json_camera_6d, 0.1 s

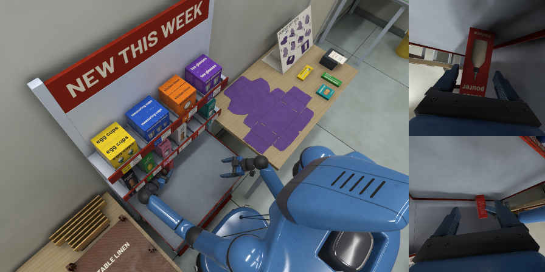R 106 180 1431, -80 21 56, -12 86 -49, 79. L -227 185 1462, 29 -52 80, -93 -34 11, 79. Base. Camera 2160, 7 -48 -87
{"right": {"position": [0.106, 0.180, 1.431], "rotation": [0.584, 0.458, 0.670, -0.118, 0.865, -0.488], "gripper": 0.079}, "left": {"position": [-0.227, 0.185, 1.462], "rotation": [-0.216, 0.782, 0.584, -0.932, -0.343, 0.114], "gripper": 0.079}, "base": [0.000, 0.000, 0.000]}

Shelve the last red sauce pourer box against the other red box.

{"right": {"position": [0.106, 0.180, 1.431], "rotation": [0.584, 0.458, 0.670, -0.118, 0.865, -0.488], "gripper": 0.079}, "left": {"position": [-0.220, 0.172, 1.482], "rotation": [-0.212, 0.789, 0.577, -0.936, -0.334, 0.113], "gripper": 0.079}, "base": [0.000, 0.000, 0.000]}
